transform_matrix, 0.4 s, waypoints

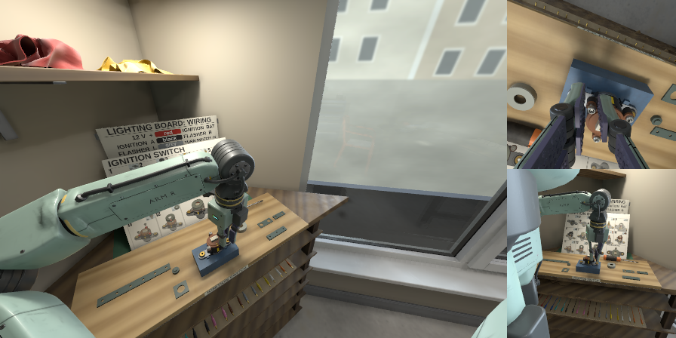R 553 -134 103, 16 7 -98, -44 90 0, 13. Base. Camera 236 -44 485, 77 -43 -47, -48 -87 0
matrix: -0.885 -0.438 0.157 0.553 -0.432 0.899 0.072 -0.134 -0.173 -0.004 -0.985 0.103; gripper: 0.013
base: 0.000 0.000 0.000

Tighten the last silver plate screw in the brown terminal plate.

matrix: -0.356 -0.932 0.065 0.558 -0.918 0.362 0.162 -0.139 -0.174 -0.002 -0.985 0.103
